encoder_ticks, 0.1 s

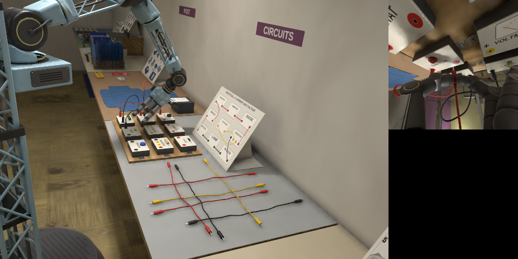R joints -3 68 -16 87 47 65 108, 674 38 88, -35 51 -79, -86 -50 6, 4, tips 0 -11 158, 30 124 158, 0 16 160, -30 116 165. Torso joints 707. Base. Camera -431 -1201 712, 72 58 -39, 65 -75 8
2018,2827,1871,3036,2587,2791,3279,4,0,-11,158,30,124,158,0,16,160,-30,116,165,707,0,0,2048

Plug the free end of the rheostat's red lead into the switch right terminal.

2025,2823,1870,3055,2618,2775,3313,0,0,-3,152,30,126,155,0,5,155,-30,118,163,707,0,0,2048
